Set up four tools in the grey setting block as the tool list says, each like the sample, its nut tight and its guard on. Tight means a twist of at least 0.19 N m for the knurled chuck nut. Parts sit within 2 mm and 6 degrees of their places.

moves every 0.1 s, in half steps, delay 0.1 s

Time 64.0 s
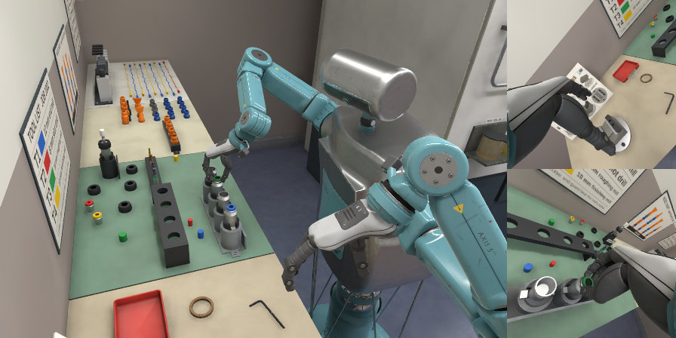C532 R481656483500600500406500533019t515530624i524564625m506564624e506588545 L535608346500600500599500517096t515512623i521394624m504394625e598614324

R500502500t500499499i500502500m500503500
Rt500498500i500503500m500504501
Rt500497500m500505501
R500500500t500498500m500505501
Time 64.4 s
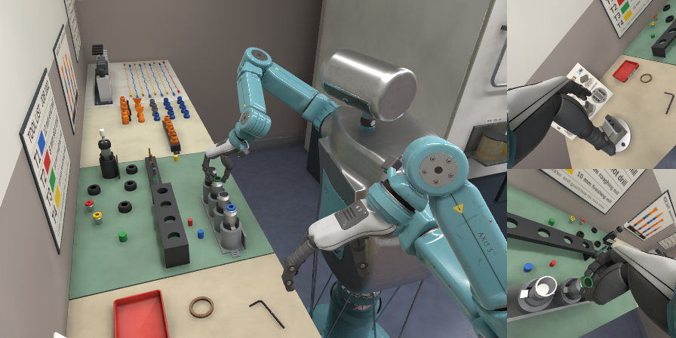C532 R481656483500600500406500533023t515529624i524567625m506565624e506588545 L535608346500600500599500517096t515512623i521394624m504394625e598614324

R500496500m500505501
R500488500t500499500i500501500m500502501
R500474500t500498500
R500458500t500497500i500501500m500499500e516474503
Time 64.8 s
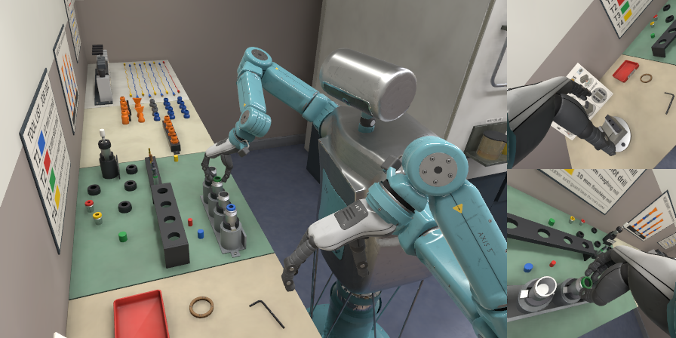C532 R481653483500600500406500533028t515527624i524568625m506570625e506587546 L534608346500600500599500517096t515512623i521394624m504394625e598614324

R500454500i500501500e518472505
R500460500e514480503
R500474500e506494504
Re502498502
